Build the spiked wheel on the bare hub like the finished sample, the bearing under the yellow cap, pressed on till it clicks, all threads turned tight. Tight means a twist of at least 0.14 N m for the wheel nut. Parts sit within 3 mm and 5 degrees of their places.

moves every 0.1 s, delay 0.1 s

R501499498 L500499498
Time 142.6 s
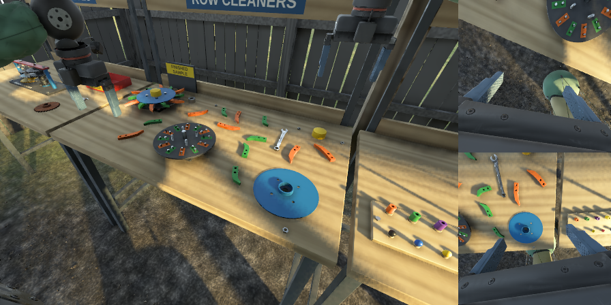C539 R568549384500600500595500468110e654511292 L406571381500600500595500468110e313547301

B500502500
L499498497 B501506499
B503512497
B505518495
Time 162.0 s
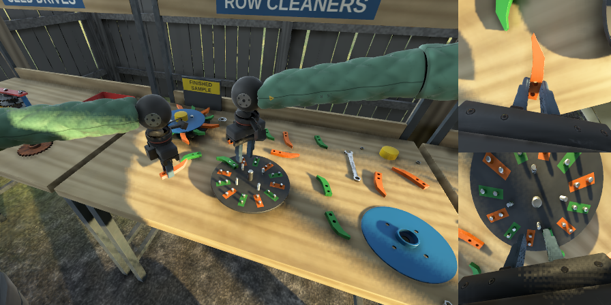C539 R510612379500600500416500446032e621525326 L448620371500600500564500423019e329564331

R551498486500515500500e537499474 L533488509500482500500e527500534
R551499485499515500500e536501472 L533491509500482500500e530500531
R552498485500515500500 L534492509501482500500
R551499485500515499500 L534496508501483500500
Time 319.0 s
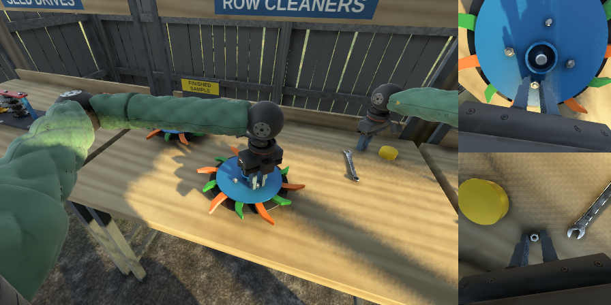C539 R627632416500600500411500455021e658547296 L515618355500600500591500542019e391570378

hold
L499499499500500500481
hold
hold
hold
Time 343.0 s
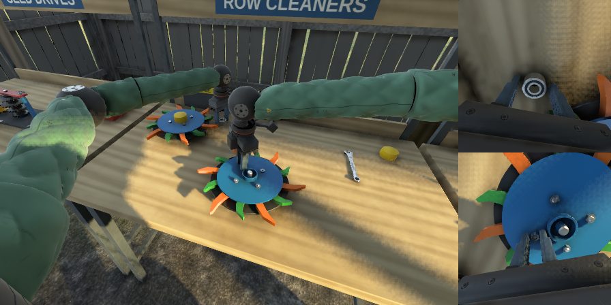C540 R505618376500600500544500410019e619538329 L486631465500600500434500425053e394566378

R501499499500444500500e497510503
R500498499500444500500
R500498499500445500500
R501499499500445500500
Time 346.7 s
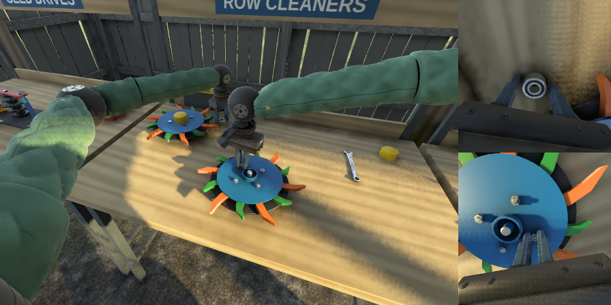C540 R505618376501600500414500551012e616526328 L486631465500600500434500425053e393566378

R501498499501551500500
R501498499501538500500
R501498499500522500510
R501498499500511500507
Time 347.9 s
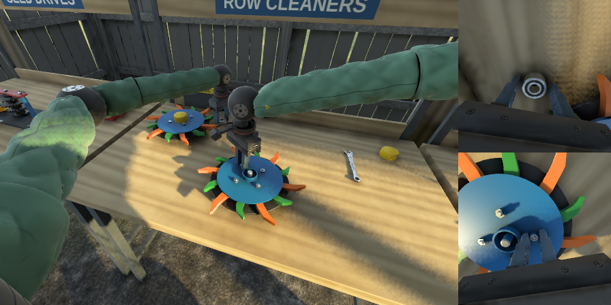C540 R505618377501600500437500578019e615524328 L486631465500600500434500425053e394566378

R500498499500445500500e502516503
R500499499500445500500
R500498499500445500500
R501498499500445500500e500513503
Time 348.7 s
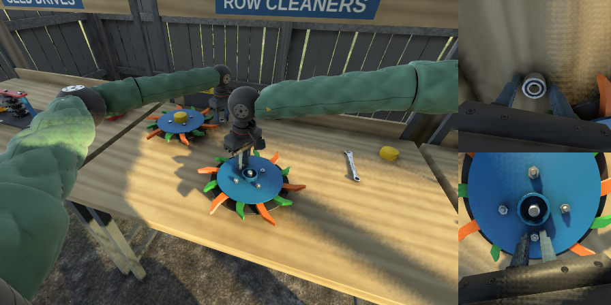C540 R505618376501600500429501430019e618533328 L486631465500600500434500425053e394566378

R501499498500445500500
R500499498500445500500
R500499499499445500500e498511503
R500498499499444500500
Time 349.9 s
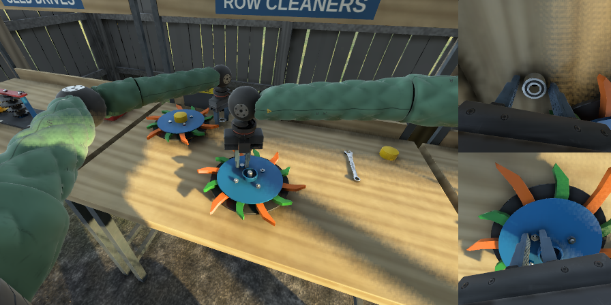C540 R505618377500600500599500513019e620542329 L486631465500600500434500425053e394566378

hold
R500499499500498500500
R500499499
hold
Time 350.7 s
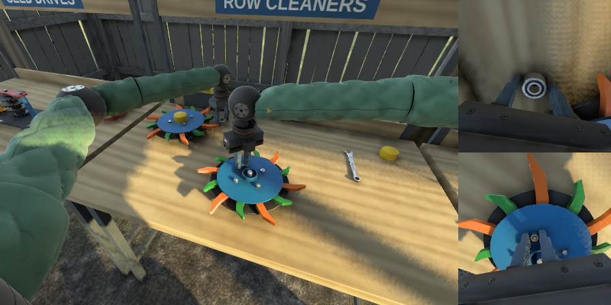C540 R505618376500600500591500542014e620542329 L486631465500600500434500425053e394566378

R501499498500504500500
R501499498500522500500
R501499499500543500500
R500499498500553500500
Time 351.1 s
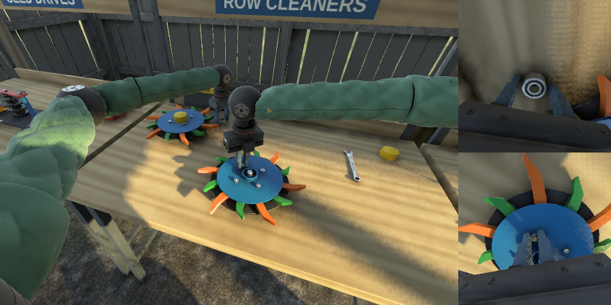C540 R505618376500600500596500529013e620542329 L486631465500600500434500425053e394566378

R500499498501553500500e496498502
R500499499501555500500
R500499499500554500500
R500499499500553500500e496499502
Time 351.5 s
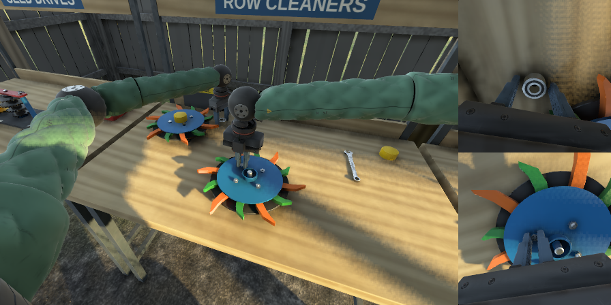C540 R505618376500600500587500450012e620540329 L486631465500600500434500425053e394566378

R500499499500554500500
R500499499501555500500
R501499499501555500500e496499502
R501499499501553500500
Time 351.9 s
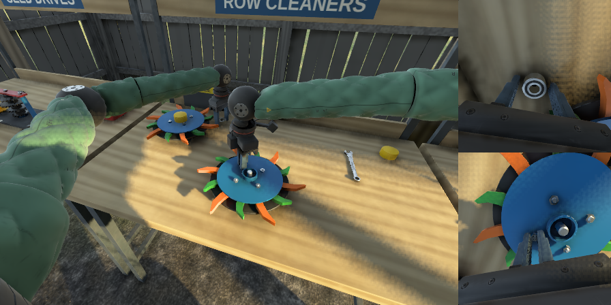C540 R505618376501600500523500403012e619537329 L486630465500600500434500425053e394566378

R501498499501553500500
R500498499500554501500e495497502
R500498499500554500500
R500498499501554500500
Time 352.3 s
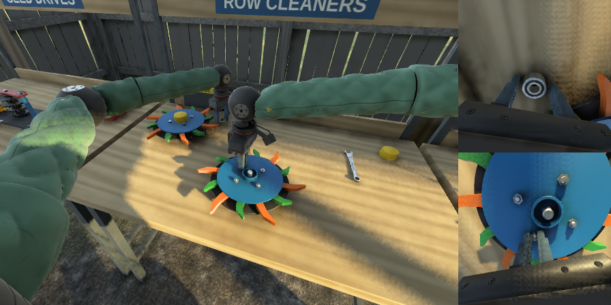C540 R505618376500600500446500416012e618534328 L486631465500600500434500425053e394566378

R500498499501554500500
R501498499501555500500e495496502
R501498499500554500500
R501498499500554500500
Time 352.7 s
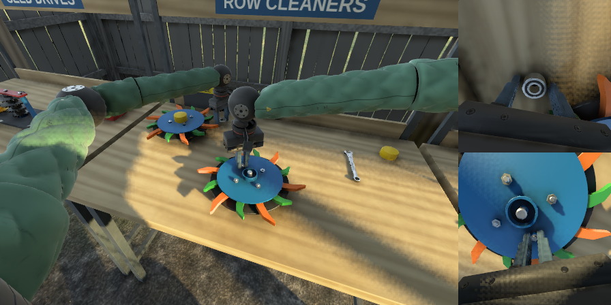C540 R505618376500600500402500481012e617531328 L486631465500600500434500425053e394566378

R501498499501555500500e495494501
R501498499501555500500
R500498499500554500500
R501498499500554500500e493494502
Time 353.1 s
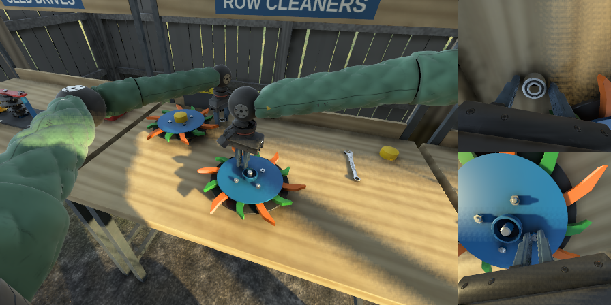C540 R505618376500600500419500559012e616527328 L486631465500600500434500425053e394566378

R501498499500552500500
R501498499500538500500
R501498499501523500510
R501498499501510500507
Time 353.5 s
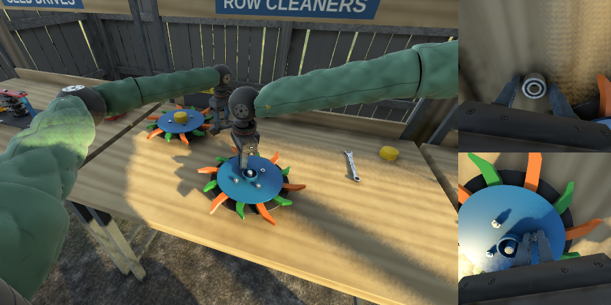C540 R505618376500600500478500597012e615522328 L486631465500600500434500425053e394566378

R501498499500503500500
hold
R500499498500496500500
R500499498500477500500
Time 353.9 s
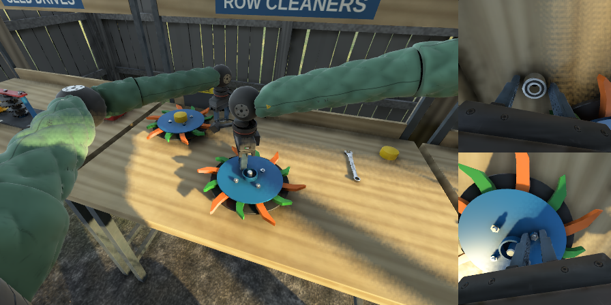C540 R505618376500600500487500599019e614522327 L486631465500600500434500425053e394566378

R500498499500456500500
R500499499500446500500e501516504
R501499499500445500500
R501498499501445500500
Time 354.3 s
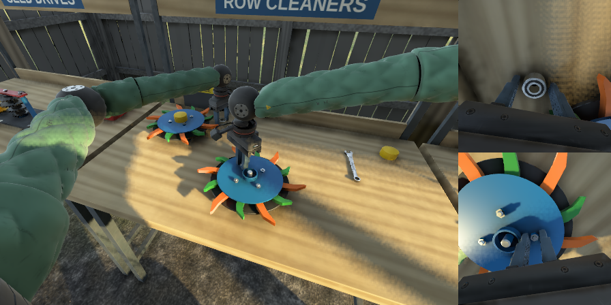C540 R505618376500600500437500578019e616525328 L486631465500600500434500425053e394566378

R501498499501444500500
R501499498500445500500e499515504
R500499498500444500500
R500499499500444500500
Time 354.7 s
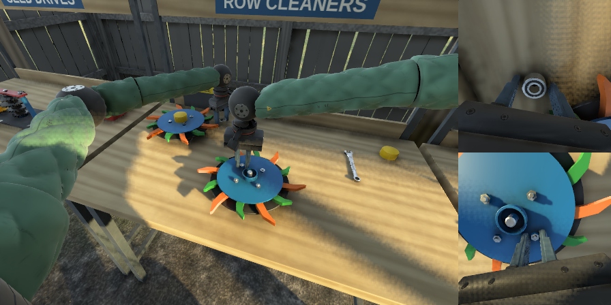C540 R505618376500600500400500506019e617530328 L486631465500600500434500425053e394566378

R500499499500445500500
R500498499500445500500e499512503
R500498498500445500500
R501499498500446500500
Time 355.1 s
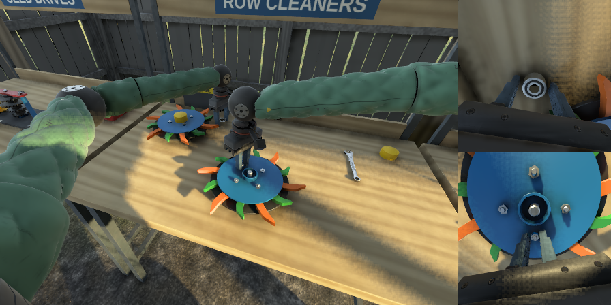C540 R505618376500600500429500429019e618534328 L486631465500600500434500425053e394566378

R501499499500445500500
R501498499500445500500e500510502
R500498499500445500500
R500499498500444500500
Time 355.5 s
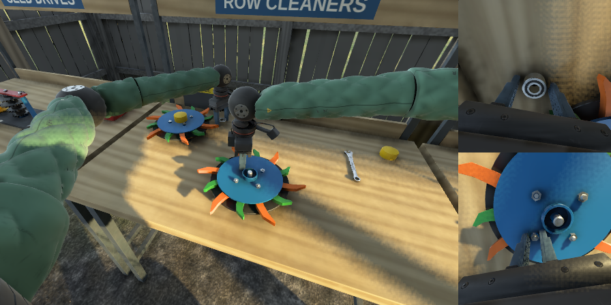C540 R505618376500600500504500400019e619537328 L486631465500600500434500425053e394566378

R500499498500446500500e499510502
R501499499500445500500
R501498499500444500500
R501498499500445500500
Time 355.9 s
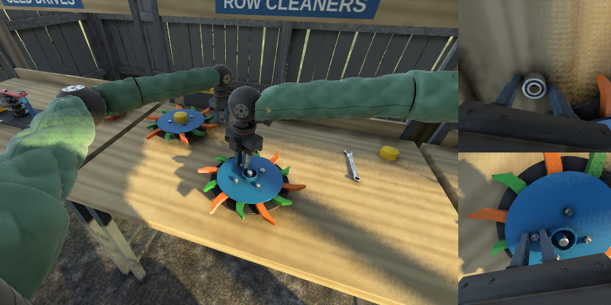C540 R505618376500600500577500436019e620539329 L486631465500600500434500425053e394566378

R500498499500445500500e499508502
R500499499500445500500
R501499499500449500500
R501499498500467500500
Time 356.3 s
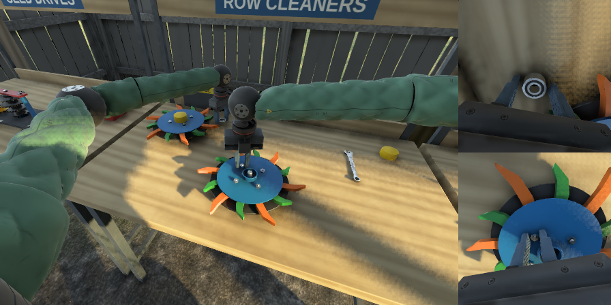C540 R505618376500600500599500513019e620542329 L486631465500600500434500425053e394566378

R501499498500488500500
R500498499
R500498499
hold
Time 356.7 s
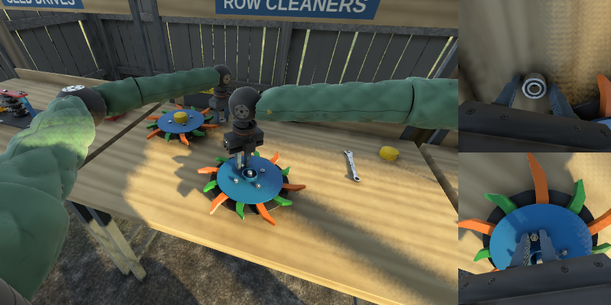C540 R505618376500600500591500542019e620543329 L486631465500600500434500425053e394566378

hold
R501498499500500500481
hold
hold
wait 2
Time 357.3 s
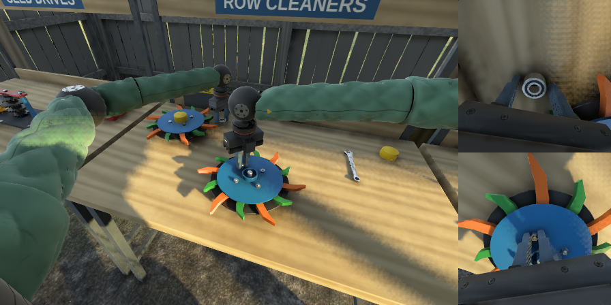C540 R505618376500600500591500542013e620543329 L486631465500600500434500425053e394566378

hold
R501499499501512500500
R501499499501534500500e496500502
R501499499500549500500
R501499498500553500500
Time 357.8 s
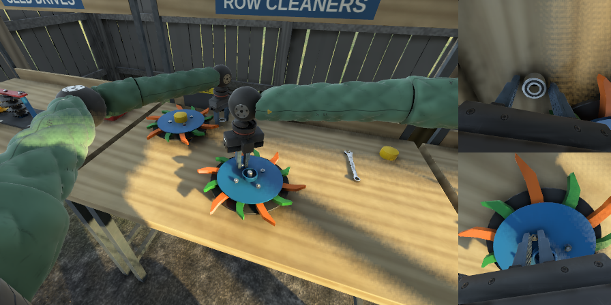C540 R505618377500600500598500519013e620542329 L486631465500600500434500425053e394566378

R501499498500555500500e496499502
R501499498500554500500
R500499499500555500500
R500499499500555500500
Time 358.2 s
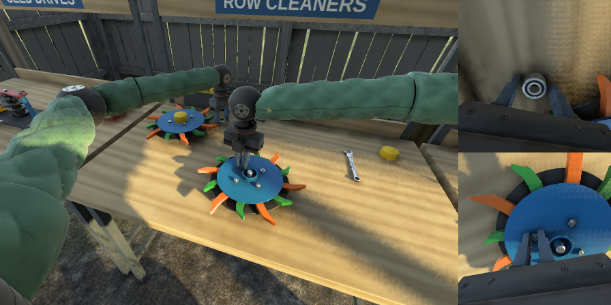C540 R505618376500600500582500443013e620540329 L486631465500600500434500425053e394566378

R500499499501553500500e496498502
R501499499501554500500
R501499499500554500500
R501499499500555500500e496498502
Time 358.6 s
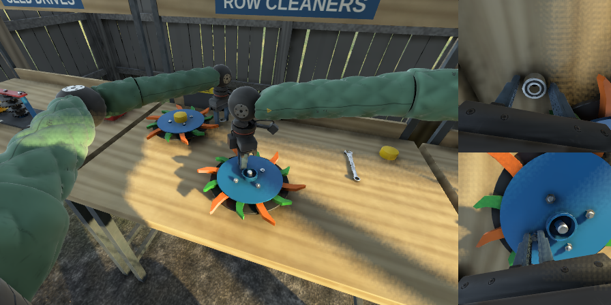C540 R505618376500600500525500403012e619538329 L486631465500600500434500425053e394566378

R500499499500555500500
R500499499501554500500
R500499499501554500500e495496502
R500499499501555500500
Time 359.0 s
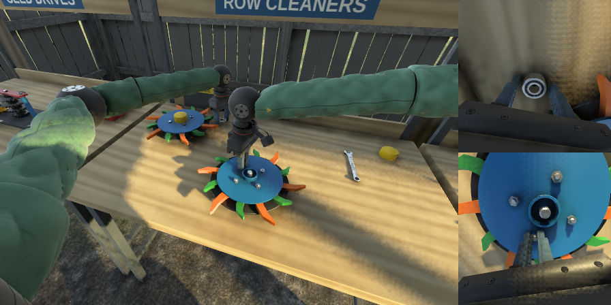C540 R505618376500600500438500422012e618535329 L486631465500600500434500425053e394567378

R501499499501553500500
R501499499500553500500
R501499499500554500500e494495502
R501499499501554500500
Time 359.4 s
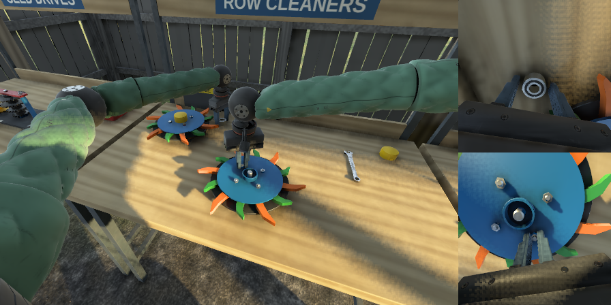C540 R505619376500600500402500481012e618532328 L486631465500600500434500425053e394567378

R501499499501554500500
R501499499500555500500
R501499499500554500500e493493502
R501499499500555500500
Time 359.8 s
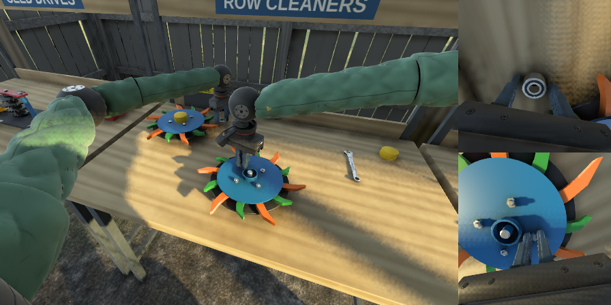C540 R505618376500600500425500566012e616527328 L486631465500600500434500425053e394567378

R501499499500546500500
R501499499500530500500
R501498499500516499510
R501498499500506499507
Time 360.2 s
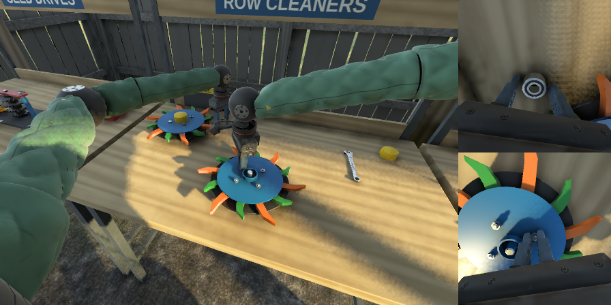C540 R505619376500600500482500598012e615523328 L486631465500600500434500425053e394567378

hold
hold
hold
hold
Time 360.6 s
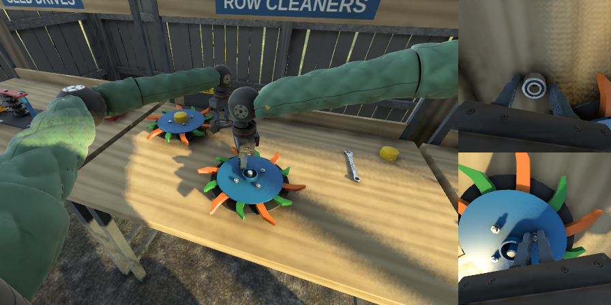C540 R505619376500600500487500599012e614522328 L486631465500600500434500425053e394566378

hold
R500499498
R500499498500487500500
R500499498500465500500
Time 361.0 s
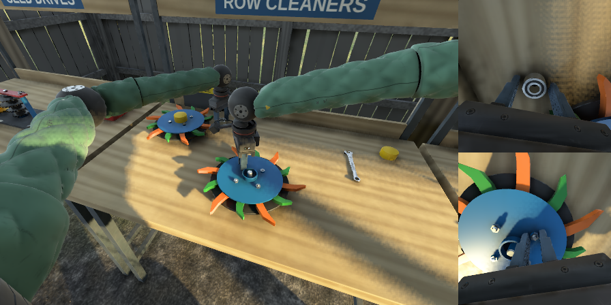C540 R505619376501600500485500599019e614522328 L486631465500600500434500425053e394566378

R501498499500450500500
R501499499500445500500e502516503
R500498499500444501500
R500498498500444500500
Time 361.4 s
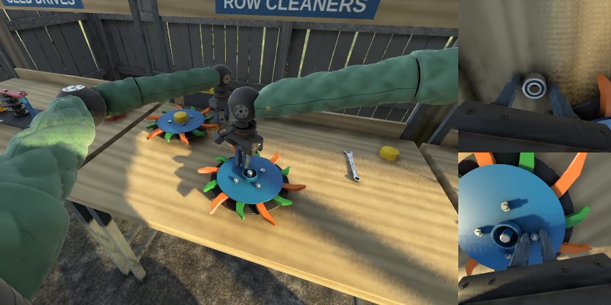C540 R505618376500600500423500563019e616526328 L486631465500600500434500425053e394566378

R501499498500445500500
R500499499500445500500e501513503
R501499499500445500500
R500499499500444500500
